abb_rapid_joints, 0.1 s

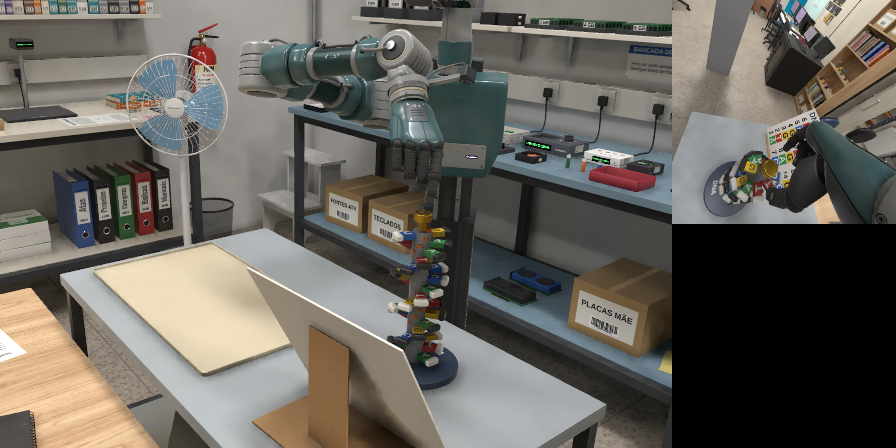R joints 109 34 -90 101 80 -72 49, 571 1 1161, 2 1 -100, 93 37 2, 38, tips 15 10 124, 15 84 126, 7 44 74, -10 39 65, -22 39 59. Torso joints 710. Base. Camera 1581 106 1457, -92 -22 -33, -24 97 2
MoveAbsJ [109.4,33.7,-90.0,100.8,79.7,-71.5,49.5], vmax, fine, tool0;
g_MoveTo 38.1;
Set_thumb [14.9,10.5,124.3];
Set_index [14.7,83.6,125.6];
Set_middle [6.6,43.5,74.0];
Set_ring [-10.0,39.5,65.0];
Set_little [-21.7,39.3,58.9];
Set_torso [709.9];
Set_base [0.0,0.0,0.0];

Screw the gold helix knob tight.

MoveAbsJ [112.1,37.8,-88.8,102.1,83.4,-73.3,46.2], vmax, fine, tool0;
g_MoveTo 39.0;
Set_thumb [15.0,9.7,124.3];
Set_index [14.7,84.1,125.6];
Set_middle [6.6,43.5,74.2];
Set_ring [-10.0,39.6,65.2];
Set_little [-21.4,39.3,59.1];
